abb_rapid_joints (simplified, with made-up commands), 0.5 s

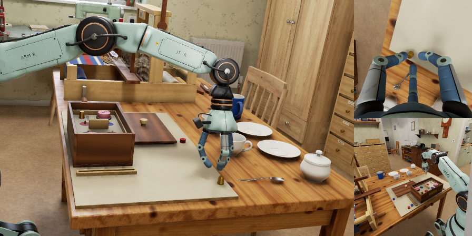R joints 28 49 46 -8 72 -100, 564 -362 65, -6 -23 -97, 25 94 -24, 27, tips 0 -22 147, 19 11 147, -18 11 146. Torso joints 114. Base. Camera -51 -1200 524, 47 83 -31, 88 -45 12
MoveAbsJ [27.7,48.6,46.1,-8.2,71.9,-99.9], v10, fine, tool0;
g_MoveTo 27.1;
Set_thumb [0.0,-21.7,146.8];
Set_index [18.7,11.1,146.8];
Set_middle [-18.2,11.0,146.3];
Set_torso [113.8];
Set_base [0.0,0.0,0.0];

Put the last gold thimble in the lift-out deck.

MoveAbsJ [28.3,53.4,38.3,-8.2,74.3,-100.8], v80, fine, tool0;
g_MoveTo 26.6;
Set_index [18.5,11.1,146.9];
Set_middle [-18.1,11.0,146.3];
Set_base [-0.1,0.0,0.0];
